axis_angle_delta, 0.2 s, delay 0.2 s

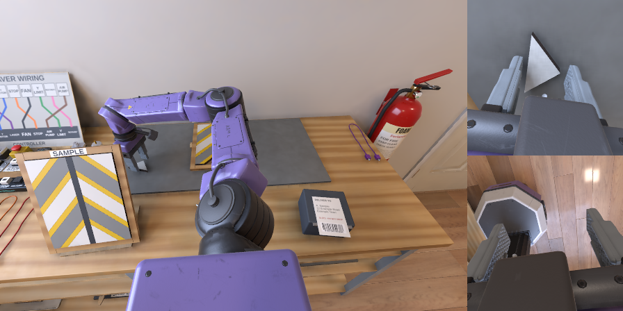R 377 -312 146, 0 0 -100, 0 -100 0, 94. L -248 629 33, 0 0 -100, 32 95 0, 52. Base. Head 86 45. Camera 56 82 592, 5 71 -71, 100 -7 0

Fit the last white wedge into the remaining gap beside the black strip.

right position: 0.0 0.0 0.0
left position: 0.0 0.0 -0.4; rotation: -0.74 0.38 0.55 0.1
base: 0.0 0.0 0.0
